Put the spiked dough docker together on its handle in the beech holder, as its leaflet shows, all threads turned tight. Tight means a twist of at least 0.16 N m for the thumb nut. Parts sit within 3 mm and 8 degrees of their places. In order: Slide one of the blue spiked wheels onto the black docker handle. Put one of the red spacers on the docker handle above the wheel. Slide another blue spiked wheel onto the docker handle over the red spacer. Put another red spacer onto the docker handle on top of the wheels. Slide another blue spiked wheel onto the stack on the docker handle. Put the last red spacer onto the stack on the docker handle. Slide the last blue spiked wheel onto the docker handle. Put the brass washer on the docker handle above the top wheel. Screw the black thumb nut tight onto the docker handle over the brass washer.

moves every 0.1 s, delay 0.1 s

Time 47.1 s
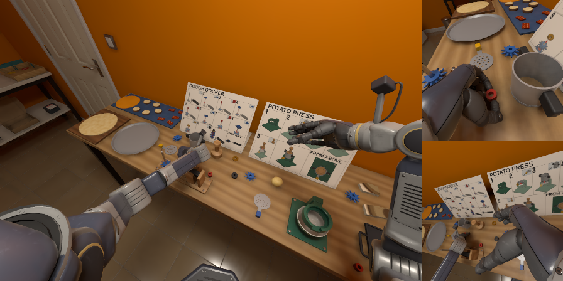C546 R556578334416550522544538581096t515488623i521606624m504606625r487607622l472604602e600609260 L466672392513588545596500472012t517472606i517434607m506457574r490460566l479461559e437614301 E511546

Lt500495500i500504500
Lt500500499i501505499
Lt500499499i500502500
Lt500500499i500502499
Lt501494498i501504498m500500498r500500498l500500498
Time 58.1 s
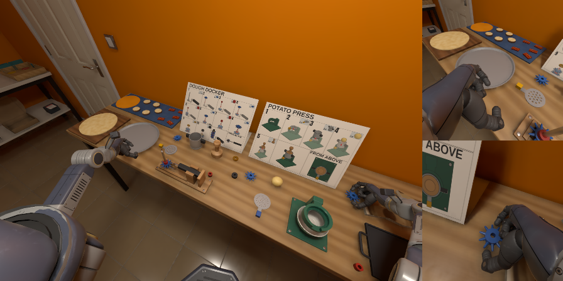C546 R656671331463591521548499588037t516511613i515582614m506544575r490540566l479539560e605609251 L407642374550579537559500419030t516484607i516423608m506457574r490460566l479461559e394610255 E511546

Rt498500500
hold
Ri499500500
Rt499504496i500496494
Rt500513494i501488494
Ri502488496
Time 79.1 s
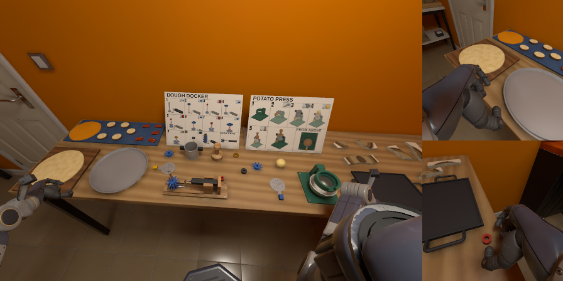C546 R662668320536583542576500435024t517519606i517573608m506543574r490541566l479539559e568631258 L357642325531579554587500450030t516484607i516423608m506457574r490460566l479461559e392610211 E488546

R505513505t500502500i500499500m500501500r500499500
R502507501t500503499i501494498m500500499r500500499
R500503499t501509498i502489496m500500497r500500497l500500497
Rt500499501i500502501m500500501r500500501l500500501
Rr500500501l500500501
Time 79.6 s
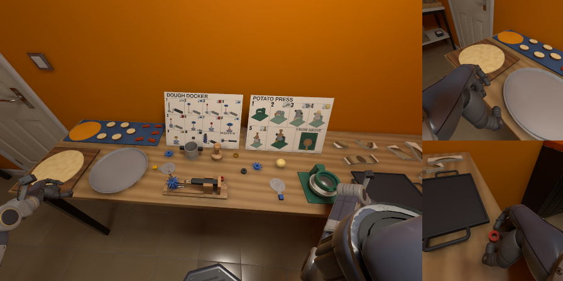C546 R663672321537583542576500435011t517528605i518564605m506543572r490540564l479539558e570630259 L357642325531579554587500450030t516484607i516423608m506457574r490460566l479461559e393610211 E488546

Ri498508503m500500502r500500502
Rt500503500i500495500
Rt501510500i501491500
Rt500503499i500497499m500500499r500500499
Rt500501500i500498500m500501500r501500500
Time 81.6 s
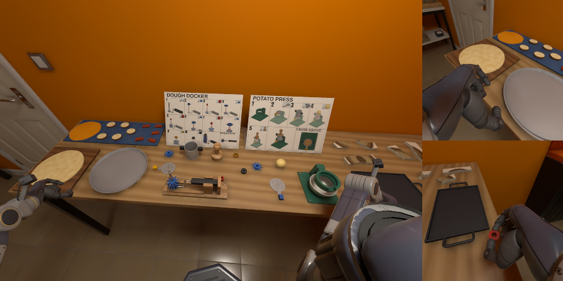C546 R654648322531583547584499445007t518531606i518562608m506544566r490540558l479540553e566632257 L357642325531579554587500450030t516484607i516423608m506457574r490460566l479461559e393610211 E488546

R471458503500484501500
R469459504500484500500m500501498r499501499l500501499
R466462505500483500500
R463466505500482500500
R460471505500482500500r500502499
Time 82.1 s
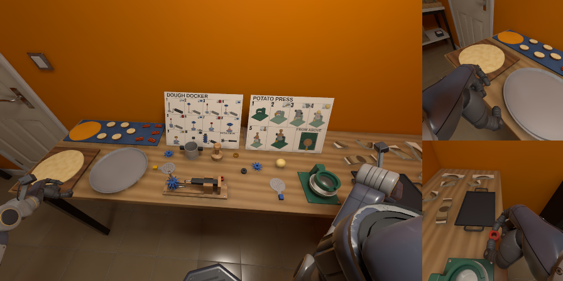C546 R634624325514583554597499476008t518531606i518562608m506545563r490542556l478542551e563632256 L357642325531579554587500450030t516484607i516423608m506457574r490460566l479461559e393610211 E488546

R458475506500482501500
R457479506500481501500e500500497
R457483506500481501500
R457486506500482501500
R456488507500481500500
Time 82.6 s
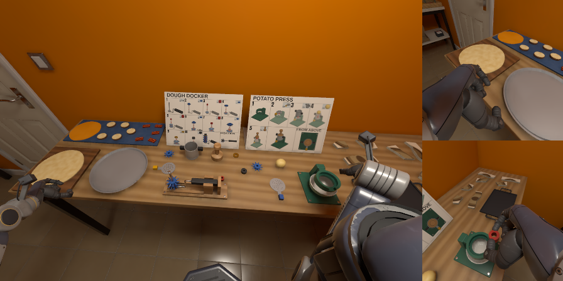C546 R612613328496583556600499507008t518531606i518562608m506545562r490543556l478542551e562632255 L357642325531579554587500450030t516484607i516423608m506457574r490460566l479461559e393610211 E488546

R457491507500481500500
R457493506500482501500
R457494506500482501500
R458495506500482501500
R458496506500482501500
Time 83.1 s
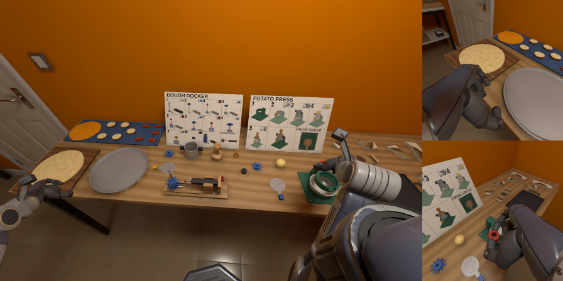C546 R586609332478583551591499541008t518531606i518562608m506545562r490543556l478542551e560633255 L357642325531579554587500450030t516484607i516423608m506457574r490460566l479461559e393610211 E488546

R458497506501481500500e500500499
R458499505500481500500e501500499
R459500505500482501500
R459500506500482501500
R458500506500482501500
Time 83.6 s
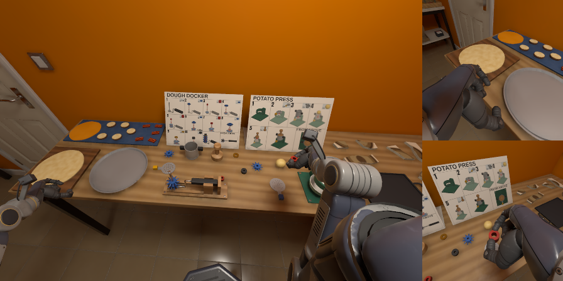C546 R562608335461583540571500570008t518531606i518562608m506545562r490543556l478542551e560633256 L357642325531579554587500450030t516484607i516423608m506457574r490460566l479461559e393610211 E488546

R458500506500482500500
R458501506500482500500
R457502506500482501500
R457503507500482501500e510497510
R456503507501482500500e511496513
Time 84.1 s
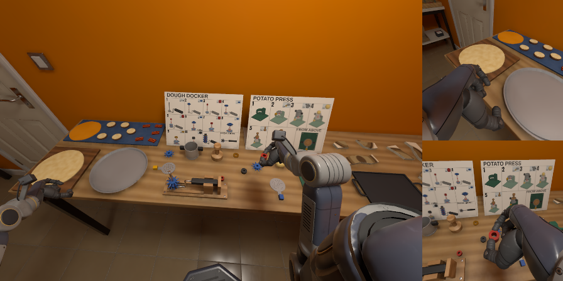C546 R537609338450583524543500590008t518531606i518562608m506545562r490543556l478542551e564632261 L357642325531579554587500450030t516484607i516423608m506457574r490460566l479461559e393610211 E488546

R456504506501482500500e510496516
R454505506500482501500e508495518
R453507507500482501500e507494520
R453509507500482500500
R452511507500483500500
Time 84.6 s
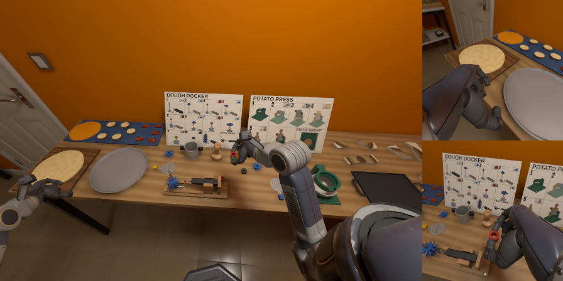C546 R508613342445584503506500600008t518531606i518562608m506545562r490543556l478542551e568628272 L357642325531579554587500450030t516484607i516423608m506457574r490460566l479461559e393610211 E488546

R452514508501483501500
R453518507501483501500
R454522506500484501500e497493519
R456525506500485501500e496493519
R457526504501486501500e492494518
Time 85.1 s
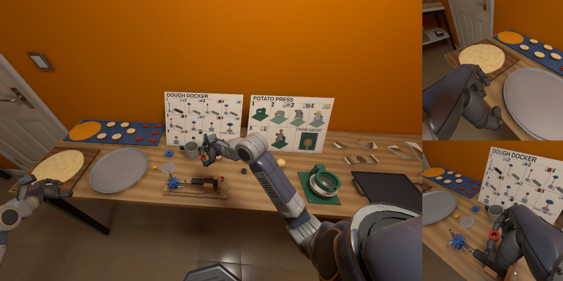C546 R483623344446583486477501597008t518531606i518562608m506545562r490543556l478542551e566624284 L357642325531579554587500450030t516484607i516423608m506457574r490460566l479461559e393610211 E488546

R458525502501488501500
R463520499501490501500
R471514497501492500500
R484507498
hold
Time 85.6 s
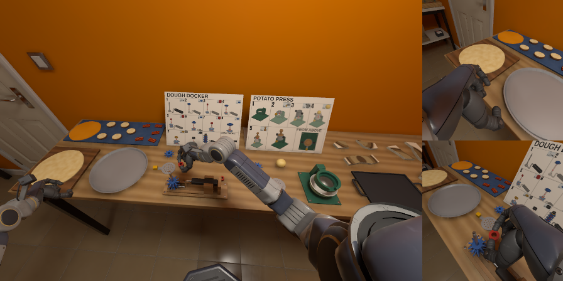C546 R463634344451584476457500590008t518531606i518562608m506545562r490543556l478542551e561622292 L357642325531579554587500450030t516484607i516423608m506457574r490460566l479461559e393610211 E488546

hold
hold
R502499499500500501500
hold
R498500498
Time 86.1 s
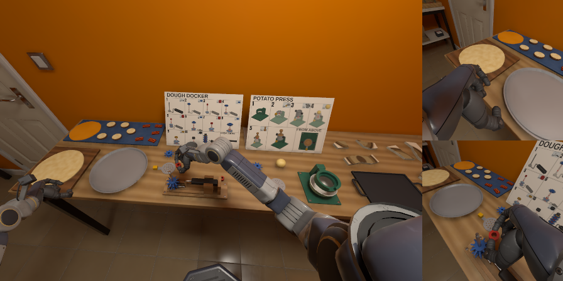C546 R463634344450583476458500591008t518531606i518562608m506545562r490543556l478542551e561622291 L357642325531579554587500450030t516484607i516423608m506457574r490460566l479461559e393610211 E488546

R492502496
R491503496500499500500
hold
hold
hold
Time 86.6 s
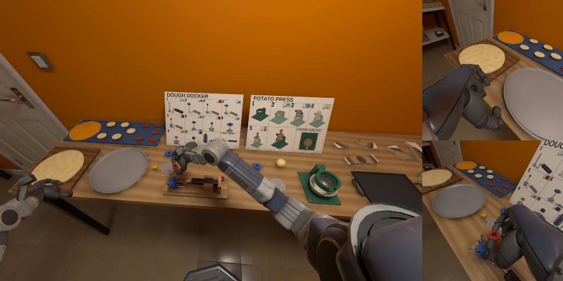C546 R460635343450583476457500590008t518531606i518562608m506545562r490543556l478542551e560622292 L357642325531579554587500450030t516484607i516423608m506457574r490460566l479461559e393610211 E488546

hold
hold
R502499499
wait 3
R495500496500500502500
R489500493500500504500
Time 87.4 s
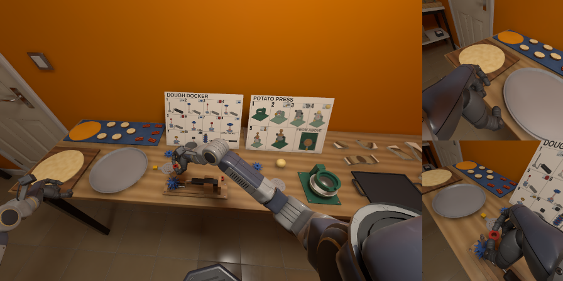C546 R458635342448582476457499590008t518531606i518562608m506545562r490543556l478542551e559622292 L357642325531579554587500450030t516484607i516423608m506457574r490460566l479461559e393610211 E488546

R487501493500500504500
R489501494
R494501496
R498501498
R500502498
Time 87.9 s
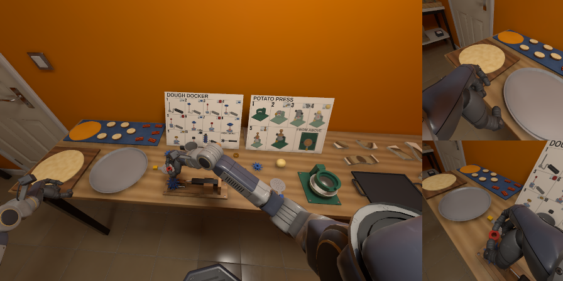C546 R454635340446581476457498590008t518531606i518562608m506545562r490543556l478542551e557623291 L357642325531579554587500450030t516484607i516423608m506457574r490460566l479461559e393610211 E488546

R501504499
R501505499
R501505499t500507497i502490495e502499500
R501507499
R502509500
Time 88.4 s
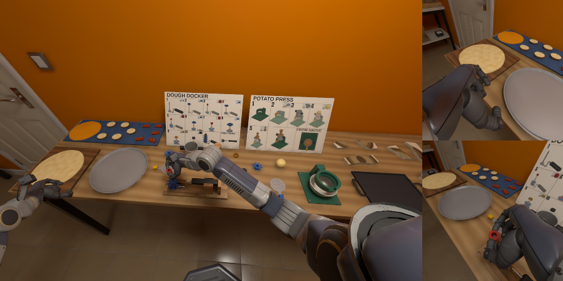C546 R454639340446581476457498590008t518531607i518562608m506545562r490543556l478542551e557623290 L357642325531579554587500450030t516484607i516423608m506457574r490460566l479461559e393610211 E488546

R502513499
R501517499
R501521499
R501524499
R501521499
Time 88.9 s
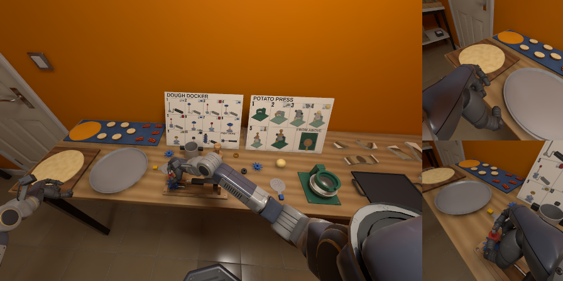C546 R454649340446581476457498590008t518531607i518562608m506545562r490543556l478542551e557626286 L357642325531579554587500450030t516484607i516423608m506457574r490460566l479461559e393610211 E488546

R502516499
R502511499
R501506499
R501502499
hold
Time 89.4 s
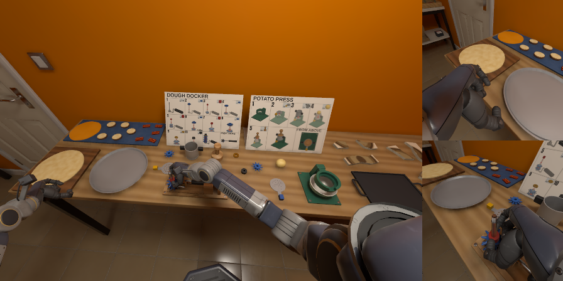C546 R454655340446581476457498590008t518531607i518562608m506545562r490543556l478542551e557627284 L357642325531579554587500450030t516484607i516423608m506457574r490460566l479461559e393610211 E488546

hold
Rt500504498i501495498
Rt499500500i500499500
Rt500498500i500501500
Rt500497500i500503500
Rt500496500i500504499
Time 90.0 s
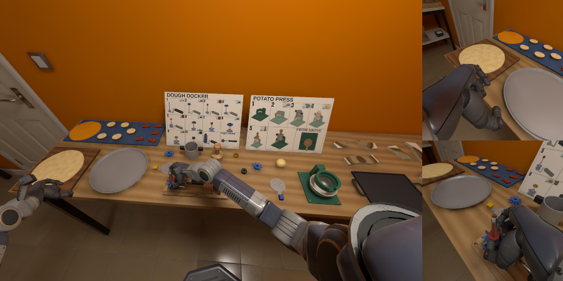C546 R454655340446581476457498590011t518529607i518564608m506545562r490543556l478542551e557627284 L357642325531579554587500450030t516484607i516423608m506457574r490460566l479461559e393610211 E488546

Rt499492501i499508499m500499503r500499502l500499501
Rt498486503i498515502m500499506r500496503l500500503
Rt498486506i498515507r500499505l500499504
Rt498491505i498510506m500500506r500499503
Rt499496503i499504503m500500506r500501505l501498504
